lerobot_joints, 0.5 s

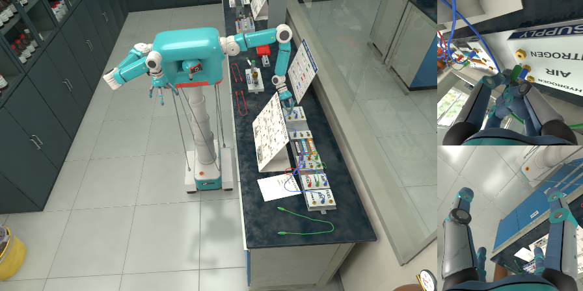R joints 86 40 -46 103 99 -115 -8, 401 -120 1290, 0 0 -100, 0 100 0, 126, tips 0 -73 123, 72 0 123, 0 72 123, -72 0 123. L joints 2 105 -79 114 137 40 -21, 227 639 950, 63 31 -71, -63 -33 -70, 0, tips 0 -17 96, 8 0 123, 0 16 68, -8 0 123. Torso joints 615. Base. Camera 1650 225 2226, -67 -4 -74, 3 100 -8
{"right_j1.pos": 85.8, "right_j2.pos": 39.8, "right_j3.pos": -46.3, "right_j4.pos": 102.5, "right_j5.pos": 99.1, "right_j6.pos": -114.8, "right_j7.pos": -7.6, "right_grip.pos": 100, "right_thumb_x.pos": 0.0, "right_thumb_y.pos": -72.6, "right_thumb_z.pos": 123.2, "right_index_x.pos": 72.4, "right_index_y.pos": 0.0, "right_index_z.pos": 123.3, "right_middle_x.pos": 0.0, "right_middle_y.pos": 72.4, "right_middle_z.pos": 123.3, "right_ring_x.pos": -72.4, "right_ring_y.pos": 0.0, "right_ring_z.pos": 123.3, "left_j1.pos": 2.3, "left_j2.pos": 104.6, "left_j3.pos": -78.9, "left_j4.pos": 113.6, "left_j5.pos": 136.8, "left_j6.pos": 39.6, "left_j7.pos": -20.8, "left_grip.pos": 0, "left_thumb_x.pos": 0.0, "left_thumb_y.pos": -17.4, "left_thumb_z.pos": 95.7, "left_index_x.pos": 8.0, "left_index_y.pos": 0.0, "left_index_z.pos": 123.1, "left_middle_x.pos": 0.0, "left_middle_y.pos": 16.5, "left_middle_z.pos": 68.0, "left_ring_x.pos": -7.7, "left_ring_y.pos": 0.0, "left_ring_z.pos": 123.5, "t1.pos": 615.2, "forward.pos": 0.0, "left.pos": 0.0, "turn_left.pos": 0.0}

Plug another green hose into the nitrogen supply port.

{"right_j1.pos": 85.8, "right_j2.pos": 39.8, "right_j3.pos": -46.4, "right_j4.pos": 102.5, "right_j5.pos": 99.1, "right_j6.pos": -114.8, "right_j7.pos": -7.7, "right_grip.pos": 100, "right_thumb_x.pos": 0.0, "right_thumb_y.pos": -72.5, "right_thumb_z.pos": 123.2, "right_index_x.pos": 72.3, "right_index_y.pos": 0.0, "right_index_z.pos": 123.3, "right_middle_x.pos": 0.0, "right_middle_y.pos": 72.3, "right_middle_z.pos": 123.3, "right_ring_x.pos": -72.3, "right_ring_y.pos": 0.0, "right_ring_z.pos": 123.3, "left_j1.pos": 1.8, "left_j2.pos": 102.5, "left_j3.pos": -79.2, "left_j4.pos": 112.7, "left_j5.pos": 136.4, "left_j6.pos": 40.8, "left_j7.pos": -21.3, "left_grip.pos": 0, "left_thumb_x.pos": 0.0, "left_thumb_y.pos": -23.3, "left_thumb_z.pos": 85.2, "left_index_x.pos": -4.0, "left_index_y.pos": 0.0, "left_index_z.pos": 115.8, "left_middle_x.pos": 0.0, "left_middle_y.pos": 17.5, "left_middle_z.pos": 78.8, "left_ring_x.pos": 3.3, "left_ring_y.pos": 0.0, "left_ring_z.pos": 117.1, "t1.pos": 615.1, "forward.pos": 0.0, "left.pos": 0.0, "turn_left.pos": 0.0}
